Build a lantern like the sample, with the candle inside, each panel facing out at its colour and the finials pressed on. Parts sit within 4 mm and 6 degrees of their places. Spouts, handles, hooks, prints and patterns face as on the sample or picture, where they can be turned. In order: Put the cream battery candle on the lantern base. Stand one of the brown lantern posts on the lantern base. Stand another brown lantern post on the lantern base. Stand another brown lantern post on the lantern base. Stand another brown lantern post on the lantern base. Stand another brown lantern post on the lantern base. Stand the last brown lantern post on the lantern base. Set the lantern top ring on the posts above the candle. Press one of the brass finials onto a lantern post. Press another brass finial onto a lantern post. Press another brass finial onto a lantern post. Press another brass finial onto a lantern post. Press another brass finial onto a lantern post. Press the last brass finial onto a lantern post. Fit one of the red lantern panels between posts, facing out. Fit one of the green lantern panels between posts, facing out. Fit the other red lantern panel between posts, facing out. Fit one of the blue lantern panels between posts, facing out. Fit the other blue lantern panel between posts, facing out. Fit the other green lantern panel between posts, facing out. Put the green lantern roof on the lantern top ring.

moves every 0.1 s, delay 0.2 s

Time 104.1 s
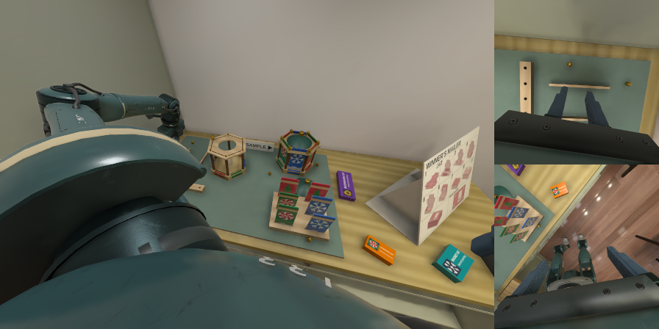C544 R575551255499600501566501425110e612508191 L411621402478597507532501595034e409539330 E548544

L479530500501490499500e519508516
L491523500e515506512
L498513500
hold
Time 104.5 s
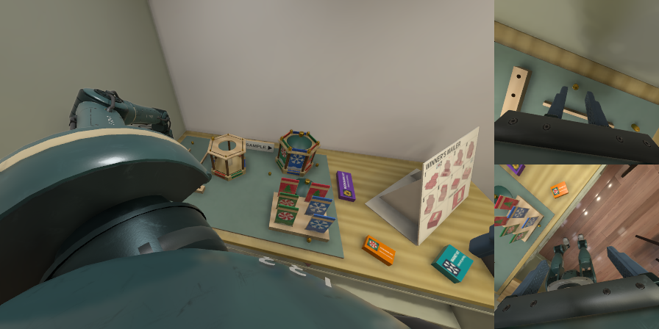C544 R575552255499600501566501425110e612509191 L398636401480598501508501600034e417544336 E548544

hold
hold
L499508500500500500493
L498517499
L498519499
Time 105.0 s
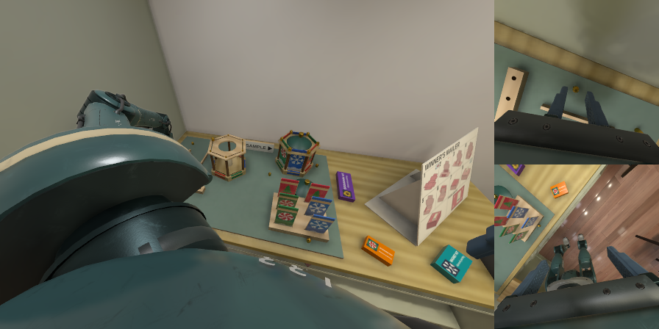C544 R575552255499600500566501425110e612509191 L398638401480598501508501600034e419545338 E548544

L499515500
L500508500
hold
hold
